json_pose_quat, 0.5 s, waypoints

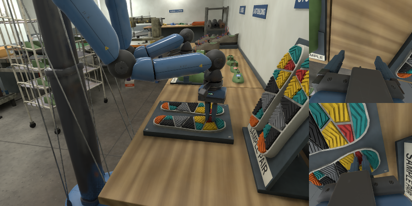R 538 -46 41, 0 0 -100, 98 -18 0, 13. L 400 311 83, 0 0 -100, 13 -99 0, 94. Base. Camera 524 -781 432, -25 88 -41, 97 25 -5
{"right": {"position": [0.538, -0.046, 0.041], "rotation": [0.000, -0.769, -0.639, 0.000], "gripper": 0.013}, "left": {"position": [0.400, 0.311, 0.083], "rotation": [0.002, 0.998, 0.063, 0.002], "gripper": 0.094}, "base": [0.000, 0.000, 0.000]}

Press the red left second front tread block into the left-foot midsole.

{"right": {"position": [0.538, -0.045, 0.046], "rotation": [-0.002, -0.771, -0.637, -0.001]}, "left": {"rotation": [0.001, 0.998, 0.067, 0.002]}, "base": [-0.001, -0.001, 0.000]}
